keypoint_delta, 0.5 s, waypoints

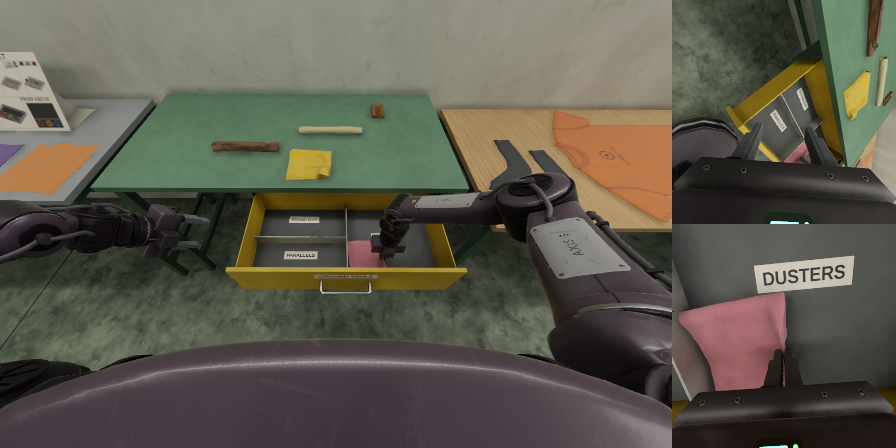R 177 766 367, 0 100 0, 100 0 0, 3. L -362 503 308, 33 82 47, 48 -57 67, 60. Base. Head 0 56. Camera 1492, 0 83 56, 100 0 0

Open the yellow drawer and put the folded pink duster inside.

R581510503505500499496500499 L500500500500500500500500500 B500500500
